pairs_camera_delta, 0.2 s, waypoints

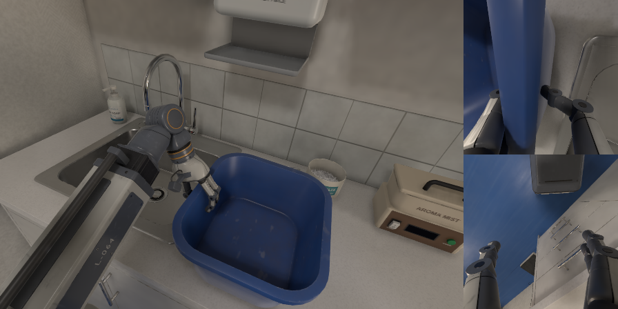R 174 480 240, -9 81 58, -37 -57 73, 126, tips 0 -75 146, 12 74 147, -12 74 147. L -65 131 614, 32 84 43, -88 10 46, 0, tips 0 7 143, 12 -7 144, -12 -8 145. Camera 1471, 9 -81 -59

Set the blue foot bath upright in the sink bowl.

R: position x=-1 y=+0 z=+0 rotation rx=+0.1 ry=+0.0 rz=+0.0 | L: position x=-7 y=-21 z=-35 rotation rx=+0.2 ry=-5.6 rz=-6.5 thumb thumb_x=+0 thumb_y=-19 thumb_z=-11 index index_x=+0 index_y=+15 index_z=-6 middle middle_x=+0 middle_y=+16 middle_z=-7
